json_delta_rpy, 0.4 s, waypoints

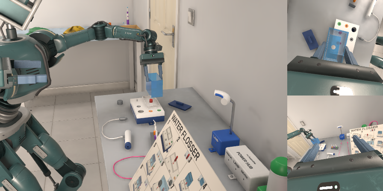R 322 -363 408, 83 54 -13, 54 -84 -4, 110. L 565 267 162, 17 -41 -90, -93 -38 0, 56. Base. Camera 750 -1146 696, -15 90 -40, 99 16 -1

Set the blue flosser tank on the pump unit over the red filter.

{"right": {"position": {"x": 0.0, "y": -0.1, "z": 0.0}}, "left": {"position": {"x": -10.3, "y": -30.6, "z": -9.9}, "rotation": {"roll": -0.5, "pitch": -0.1, "yaw": -1.4}, "grip": 0.49}, "base": {"forward": -0.1, "left": 0.0, "turn_left": 0.0}}
